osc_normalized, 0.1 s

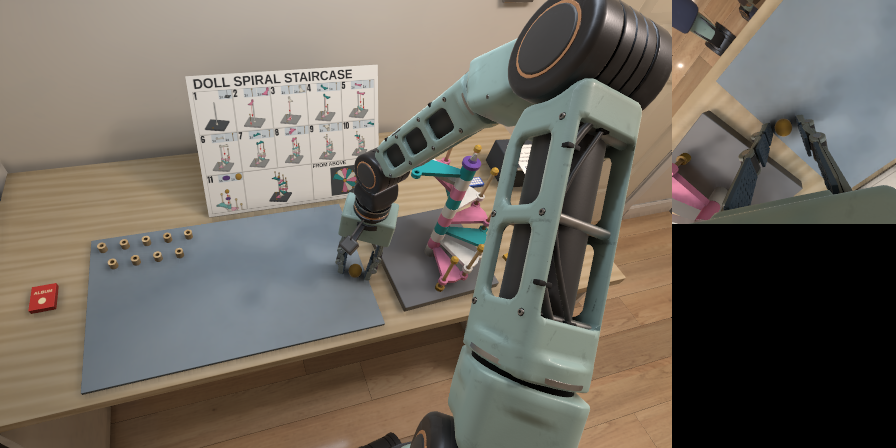R 443 -185 32, 0 1 -100, 66 75 1, 43. Base. Camera 62 152 770, 52 -37 -77, -47 -88 10

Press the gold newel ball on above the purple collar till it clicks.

[0.000, 0.000, 0.000, 0.000, 0.000, 0.000, 0.78, 0.000, 0.000, 0.000]
